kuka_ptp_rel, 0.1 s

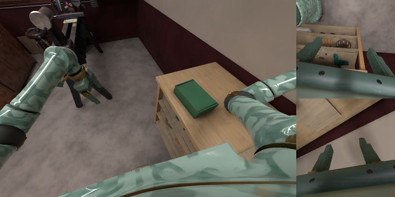R joints 49 27 68 99 -10 -120 47, 183 -748 247, -20 -52 -83, 95 -32 -3, 58. L joints 59 24 -46 85 111 -129 -4, 516 140 159, -2 -23 -97, 100 -8 0, 99. Torso joints 405. Base. Head -15 53. Camera 116 -19 574, 58 -16 -80, -26 -97 0

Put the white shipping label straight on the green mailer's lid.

R: PTP_REL {A1 1.61, A2 2.59, A3 3.10, A4 -4.58, A5 -4.08, A6 -1.54, A7 5.84}
L: PTP_REL {A1 0.07, A2 0.06, A3 -0.03, A4 0.12, A5 0.13, A6 -0.05, A7 0.13}
